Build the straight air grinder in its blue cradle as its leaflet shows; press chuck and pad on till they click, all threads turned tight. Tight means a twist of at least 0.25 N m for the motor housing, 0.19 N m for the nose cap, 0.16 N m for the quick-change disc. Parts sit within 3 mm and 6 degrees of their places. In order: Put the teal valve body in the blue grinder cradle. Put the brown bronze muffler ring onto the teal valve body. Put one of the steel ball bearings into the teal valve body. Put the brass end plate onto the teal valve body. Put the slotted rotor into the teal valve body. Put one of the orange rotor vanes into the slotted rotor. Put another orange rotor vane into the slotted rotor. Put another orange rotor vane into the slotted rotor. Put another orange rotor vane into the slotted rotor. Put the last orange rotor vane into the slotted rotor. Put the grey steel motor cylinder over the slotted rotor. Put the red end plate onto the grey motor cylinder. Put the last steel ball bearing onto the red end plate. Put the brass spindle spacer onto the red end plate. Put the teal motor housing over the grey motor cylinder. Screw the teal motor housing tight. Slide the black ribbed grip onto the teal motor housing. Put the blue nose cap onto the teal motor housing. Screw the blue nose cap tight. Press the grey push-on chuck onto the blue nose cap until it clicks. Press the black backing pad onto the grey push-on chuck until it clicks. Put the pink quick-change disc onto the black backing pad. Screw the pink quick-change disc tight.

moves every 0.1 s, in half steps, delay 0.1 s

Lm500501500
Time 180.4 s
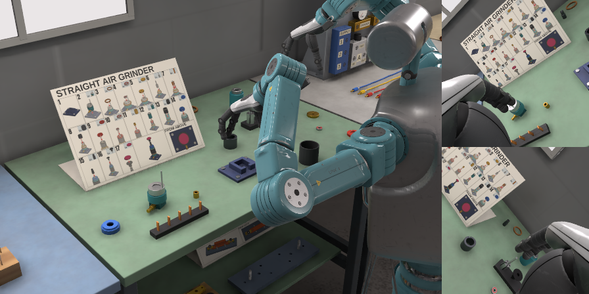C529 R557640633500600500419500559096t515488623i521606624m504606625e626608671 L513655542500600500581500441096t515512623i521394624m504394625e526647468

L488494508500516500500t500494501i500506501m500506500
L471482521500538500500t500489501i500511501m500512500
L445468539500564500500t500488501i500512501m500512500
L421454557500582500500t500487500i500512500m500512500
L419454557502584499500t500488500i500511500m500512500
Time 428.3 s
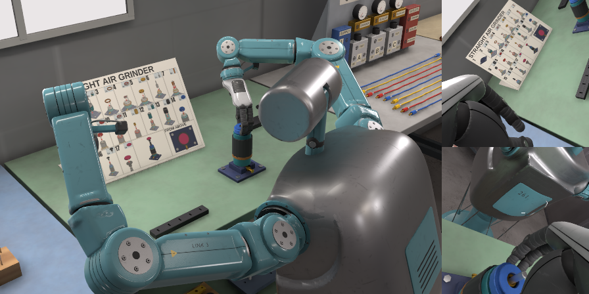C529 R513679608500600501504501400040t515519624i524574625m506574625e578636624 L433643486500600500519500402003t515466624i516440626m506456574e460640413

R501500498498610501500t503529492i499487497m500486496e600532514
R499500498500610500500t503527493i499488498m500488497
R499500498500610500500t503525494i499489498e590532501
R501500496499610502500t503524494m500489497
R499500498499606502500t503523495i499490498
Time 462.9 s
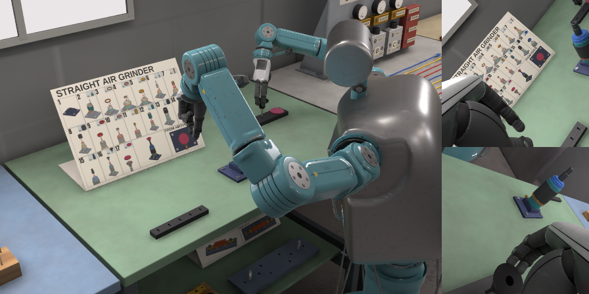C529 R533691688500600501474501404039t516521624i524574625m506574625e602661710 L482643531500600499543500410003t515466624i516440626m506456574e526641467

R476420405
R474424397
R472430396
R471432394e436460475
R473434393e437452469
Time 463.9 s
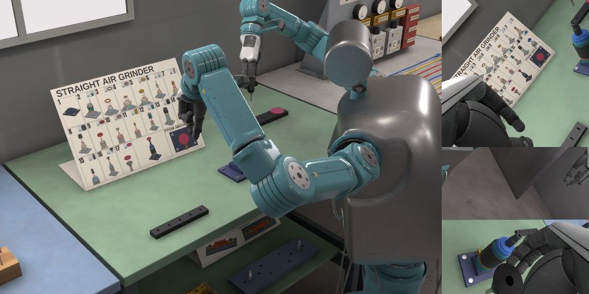C529 R519654633501600501474501404039t516521624i524574625m506574625e569639693 L482643530500600499543500410003t515466624i516440626m506456574e526641467

R470462384e443456427
R475482399e455472438
R483506428e472486460
R491518461e485502484
Rt499515497
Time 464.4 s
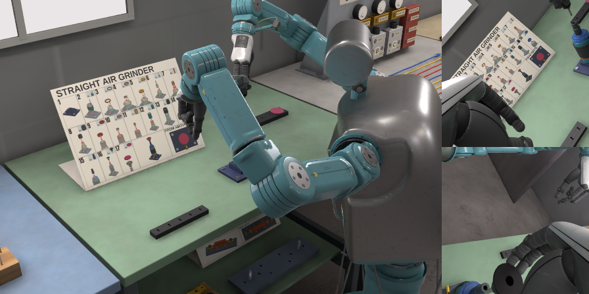C529 R513650609501600501474501404039t516521624i524574625m506574625e559633679 L482643530500600500543500410003t515466624i516440626m506456574e526640467

R499504498
hold
hold
hold
R500500500498500501500
R502504501
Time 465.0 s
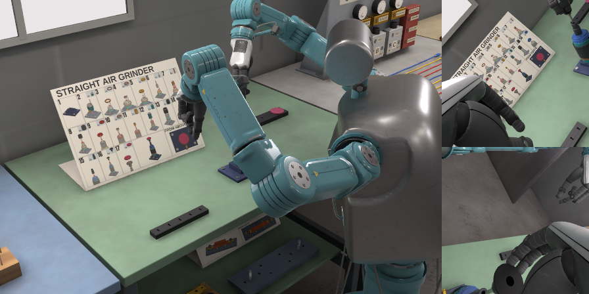C529 R513651608500600501474501404039t514521624i524574625m506574625e559633679 L482643530500600500543500410003t515466624i516440626m506456574e526640467

R502508501498500501500t502515497
R501510502
R500510500
R500510500
R500512500
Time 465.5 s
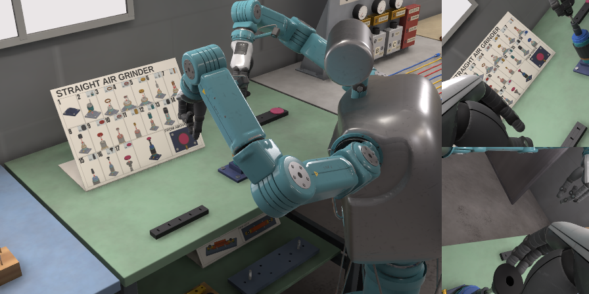C529 R513653608500600499474499404039t515520624i524574625m506574625e559635681 L482643530500600500543500410003t515466624i516440626m506456574e526640467

R500512500
R500510500
R500510500
R500512500
R500512500
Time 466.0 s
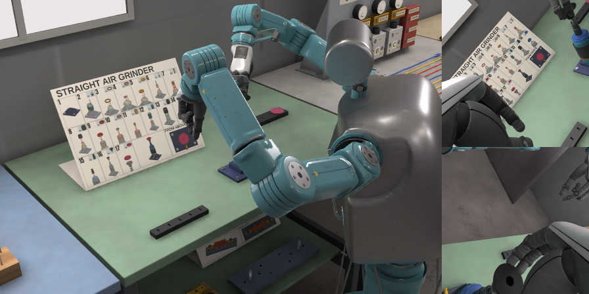C529 R513656608500600499474499404039t515520624i524574625m506574625e559637682 L482643530500600500543500410003t515466624i516440626m506456574e526640467

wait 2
Rt501511498i500494499m500494499
R500500500t500504500i500498500m500498500
Rt500499500i500501500m500501500
Rt500499500m500501500
Rt500499500i500502500m500502500
R500500500t500498500i500503500m500502500
R498490501502500499500t500496500i500504500m500504500
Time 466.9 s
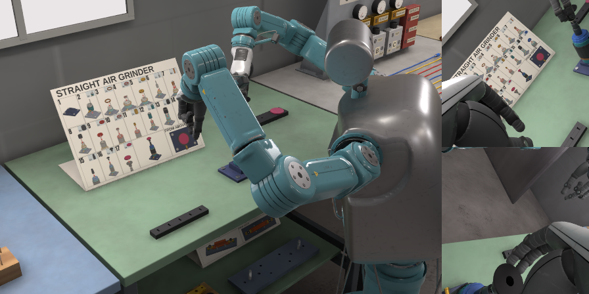C529 R513657608500600499474499404043t515518624i524576625m506576625e559637682 L482643530500600500543500410003t515466624i516440626m506456574e526640467

R498482499t500496500
R499482496m500502500
R499490498
hold
hold
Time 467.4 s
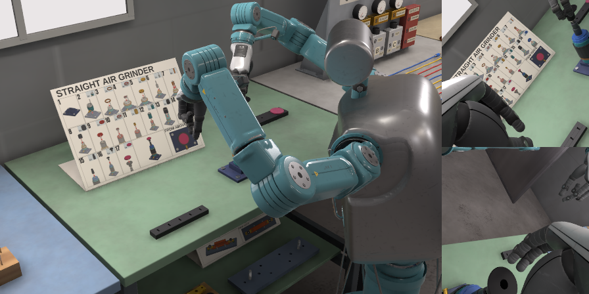C529 R513654608500600500474500404051t515514624i524580625m506580625e559635680 L482643530500600500543500410003t515466624i516440626m506456574e526640467

hold
R500498500t501506500i500494500m500494500
Rt501512500i500489500m500489500
R500500500t500512500i500488500m500488500
R500502500t500504500i500495500m500496500
R500504500t500504499i499498499m500498499
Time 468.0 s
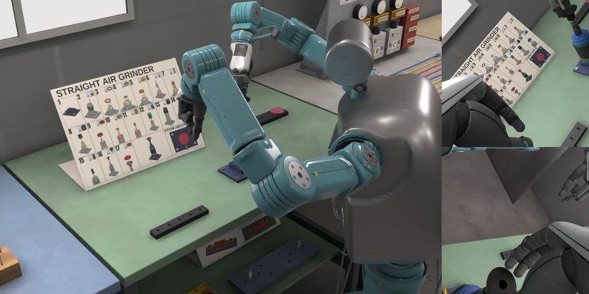C529 R513653608500600500474500404028t515525625i524568625m506568625e559635680 L482643530500600500543500410003t515466624i516440626m506456574e526640467

R500504500t500501500i500498500m500498500
R500508500t500503500i500496500m500495500
R500512500t500503500
R501516502t500506499m500498499
R499520502t501513497i499495498m500496498
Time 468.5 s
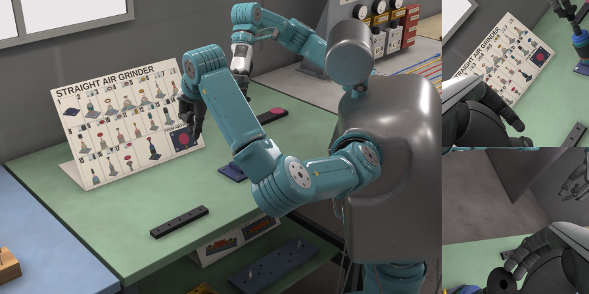C529 R513654607500600500473500404024t515526624i524567625m506564625e559636681 L482643530499600500543500410003t515466624i516440626m506456574e526640467

R498524501t501517496i499492498m500494498
R496524501t501516496
R498522501
R498520499t500504499
R498514501t500499501i500501501m500501501
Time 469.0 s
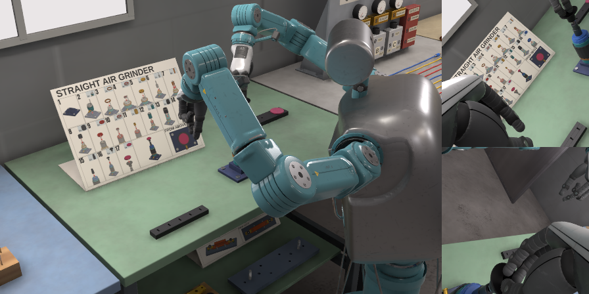C529 R513655608500600500473500404002t516541621i523558623m506558623e559636681 L482643530500600500543500410003t515466624i516440626m506456574e526640467

R498506501t500496502i501503502m500502501e502494499
R498498499t500494502i501504502m500503501
R499490498t500493502i501505502m500503501
Rm500503501
R500494500t499493502i500504501m500503502
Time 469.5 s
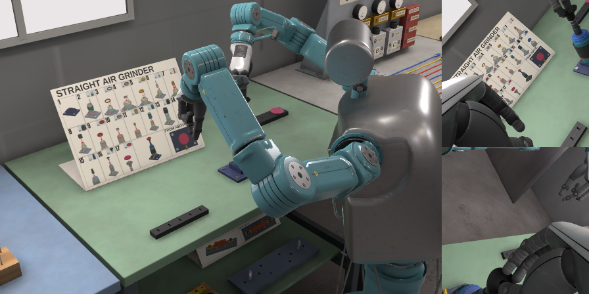C529 R513653607500600500474500404013t516534623i524562625m506562624e559635680 L482643530500600500543500410003t515466624i516440626m506456574e526640467

Rm500503501
Ri500502500
Rt500499500
hold
R500492500t500497500i500503500m500503500 L500500500
R501470502500498500500t500491500i500509500m500508500
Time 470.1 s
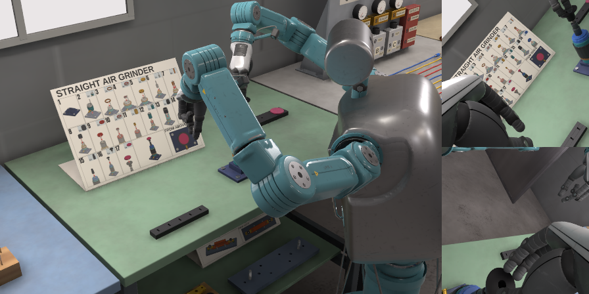C529 R513653608500600500474500404021t515529624i524565625m506565625e559634680 L482643530500600500543500410003t515466624i516440626m506456574e526640467

R506452513500492500500t500486500i500514500m500513500
R517460543500480500500t500483500i500517500m500516500
R529482577500472500500t500487500m500513500
R537512604500468500500t500492500i500507500e532530553
R542534615500468500500e544540564
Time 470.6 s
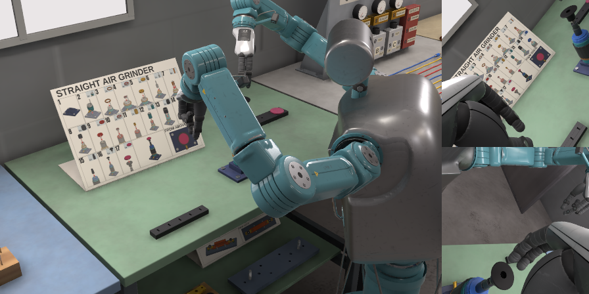C529 R518646622500600500491500400060t515510625i524584625m506584625e563636685 L482643530500600500543500410003t515466624i516440626m506456574e526640467

R545546618502470499500e548546563
R545554616501470498500e548550557
R544558614501470498500
R541562613502472499500
R541564613502474499500
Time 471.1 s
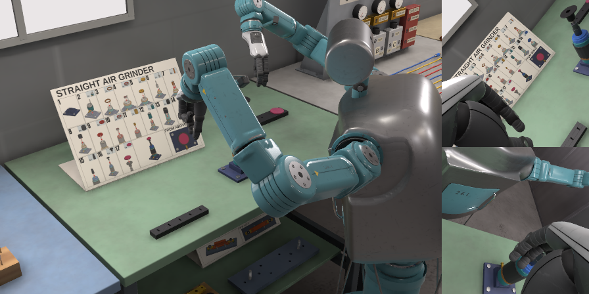C529 R529660652499600500518500402062t515509625i524585625m506585625e576649700 L482643530500600500543500410003t515466624i516440626m506456574e527640467

R543566610501474498500e556540536
R541568611501474498500e555534530
R540570609502472499500e557516525
R540572607502472499500e562486519
R542572607502472499500e560468514
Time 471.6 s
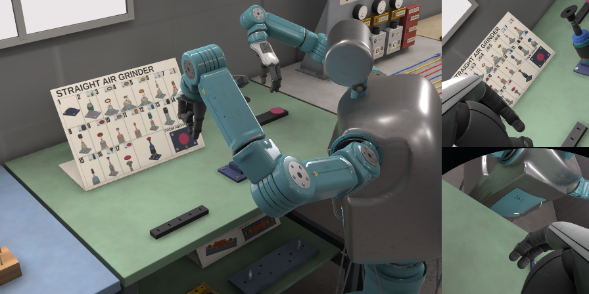C529 R540678680500600500541500409062t515509625i524585625m506585625e591654707 L482643530499600500543500410003t515466624i516440626m506456574e526640467

R539574605502472499500e546466507
R537574598502472499500e530474504
R529566577502472499500e515482500
R520552555502476499500e504492499
R508528527502486501500
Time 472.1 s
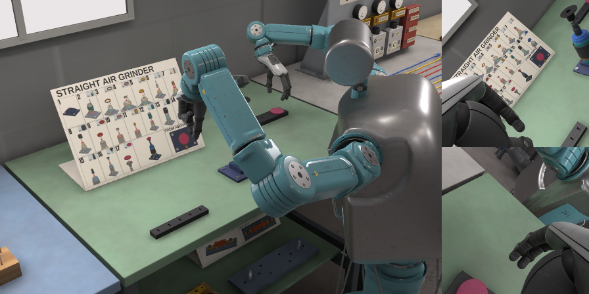C529 R548695703500600499562499421062t515509625i524585625m506585625e598649708 L482643530500600500543500410003t515466624i516440626m506456574e526640467

R502508508
R500500500
hold
R500502500
R499522498
R498548499
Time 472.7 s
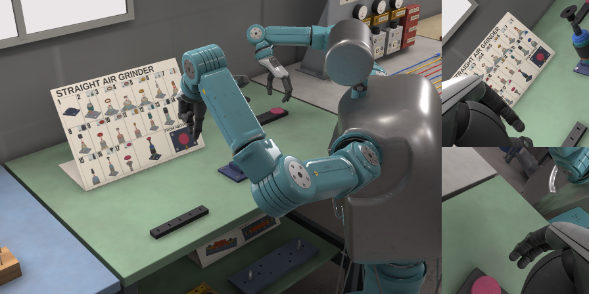C529 R548696704500600500563500423062t515509625i524585625m506585625e598650708 L482643530500600500543500410003t515466624i516440626m506456574e526640467

R498564499
R500566500
R500546500500498500500
R500520500
hold
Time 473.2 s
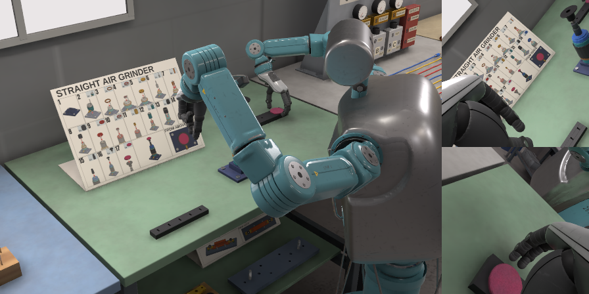C529 R548710704500600500564500423062t515509625i524585625m506585625e597654709 L482643530500600500543500410003t515466624i516440626m506456574e526640467

hold
Rt500503500i500499500m500499500 Lt500501500
Rt500508500i500493500m500493500 Lt500506500i499494499
Rt500513500i500488500m500488500 Lt500512500i499488499
Ri500488500m500488500 Lt500514500i499486500
Rt500503500i500499500m500498500
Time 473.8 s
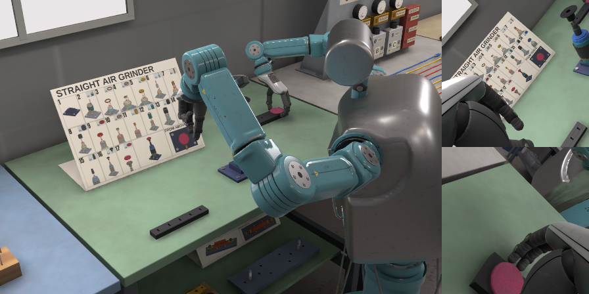C529 R548710703500600500564500423046t515517625i524577626m506577626e597654709 L482643530500600500543500410015t515474624i515432625m506456574e526640467

Rt501510498i499498499m500498498 Li500495500
Rt502517497i499494499m500495498
Rt501518497i499492499m500493498
Rt501519496i499490498m500490498
R500492500 L503502516508498485500
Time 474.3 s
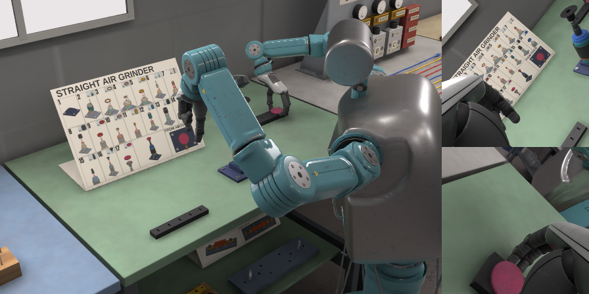C529 R548710704500600500564500423044t515518624i524577625m506577625e597654709 L482643530500600500543500410026t515481624i515425625m506456574e526640467

R500480500e499486498 L502506537518494463500
R495454489500502500500 L508518571527490444500
R490430472500504500500 L515532600535488434500
R480416447500506500500 L520542617539488432500
R472412427500506500500e480462487 L523546620539488434500e474534518
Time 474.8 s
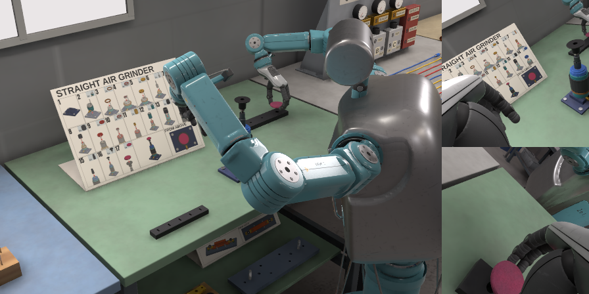C529 R547699700500600500562500422043t515519624i523577625m506576625e597649708 L486647548539590522549500413026t515481624i515425625m506456574e519643473

R466414414500506500500e472456481 L527548619540488438500e479538514
R467420408499506498500e467456479 L529550621539488441500
R463426402499506498500e459460474 L534552621541488440500e469568522
R462430401e456458469 L537552620541488442500e465596529
R462434399498504501500e454458465 L541548613542486444500e470612534
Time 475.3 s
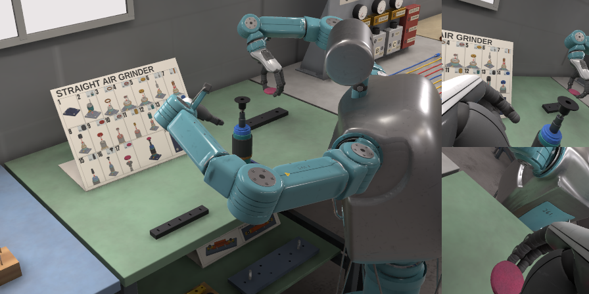C529 R538678676501600501558501419043t515519624i523577625m506576625e587638702 L495658581574544551557499418026t515481624i515425625m506456574e511658479

R462436399498506501500e453458460 L547540603542488446500e480620539
R459438397498506501500e449458454 L551526581532490459500e489598534
R459442395498506501500e447460447 L547512555517494480500e493558527
R460444393501506502500 L545502539e494526521
R460446391501506502500e443476440 L543500533e493512519
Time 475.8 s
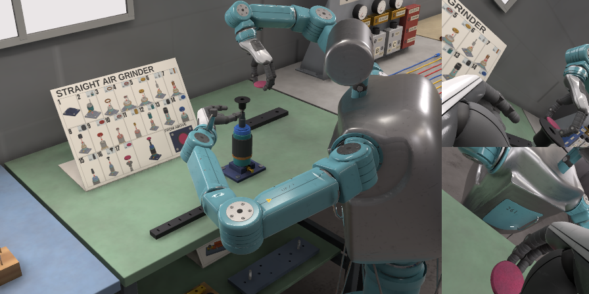C529 R528661649501600501554501416043t515519624i523577625m506576625e574626688 L506664603577504563563500423026t515481624i515425625m506456574e507678487

R460450391498506501500e436490438 L532500524
R458454392498506501500e434496430
R457460390500508500500e436502423
R457470388500508500500e440504416
R464492406499506502500e453508432 L500500500
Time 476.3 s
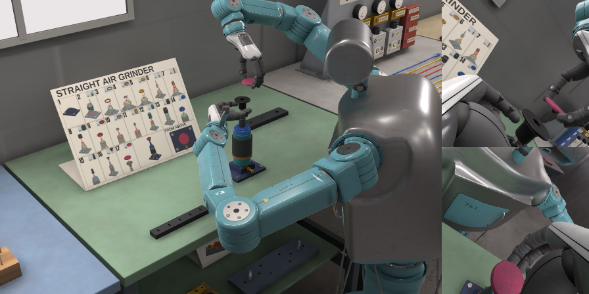C529 R517649620501600502549501413043t515519624i523577625m506576625e557625668 L512664607577504563563500423026t515481624i515425625m506456574e507678489

R477514436499506502500
R489518468
R495510489
hold
hold
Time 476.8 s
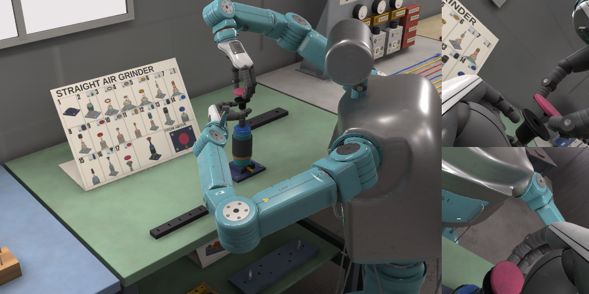C529 R513651608500600501546501411043t515519624i523577625m506576625e553627663 L512664607577504563563500423026t515481624i515425625m506456574e507678489

hold
hold
R500502500t501522495i499488499m500489498 L501498502501500498500t500496500i500503500
R500504500t502532490i499483497m499484495 L503496503t500495500i500504500
R500508500t502534490 L503496503t500495500i500504500
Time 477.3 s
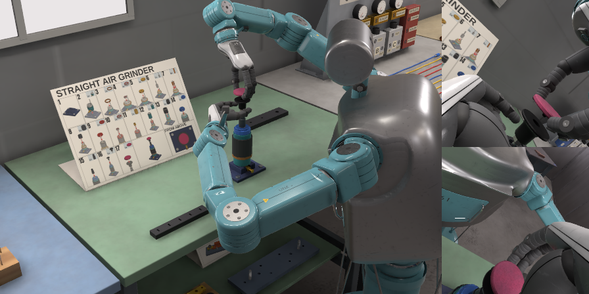C529 R512651608500600501546501411042t515519624i524576625m506576625e553627663 L512663607577503563563500423022t515479624i515427625m506456574e507678489

R501508502i498482496m500483495 Lt500496500i500504500
R501508502t503532490m500484495 Lt500496500i500504500
R500506500t503530491i498484497m500485496 Lt500496500i500504500
R500504500t503528492i499485497m500486496 Lt500496500i500504500
Rt502526493i499486497m500487496 Lt500496500i500504500
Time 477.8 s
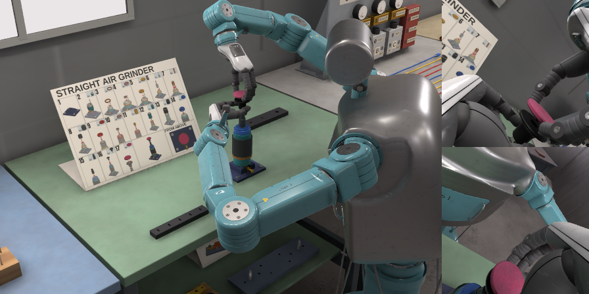C529 R513653608500600501546501411042t515519624i524576625m506576625e553628664 L512663607577503563563500423013t515473624i516433625m506456574e506678489

Rt502525494 Lt500496500i500504500
Rt502524494i498487498m499488497 Lt500496500i500504500
Ri498488498 Lt500496500i500504500
Rt502524494 Lt500501500i500502500
Lt501488496i502511496m500500499
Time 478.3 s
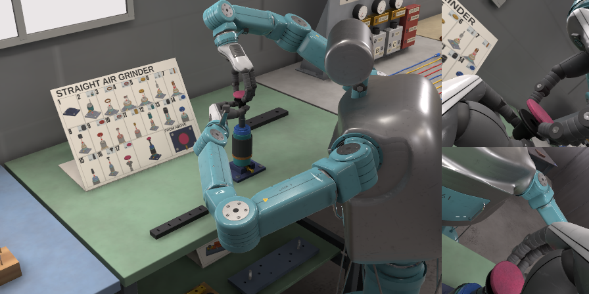C529 R513653608500600501546501411042t515519624i524576625m506576625e553628664 L512663607577503563563500423008t516470625i515437626m506456574e506678489

Ri499487498 Lt502475490i504523490m500500497
Lt504466485i506531485
Lm500500497
Lm500500497
R500504500499500498500 Lm500500497
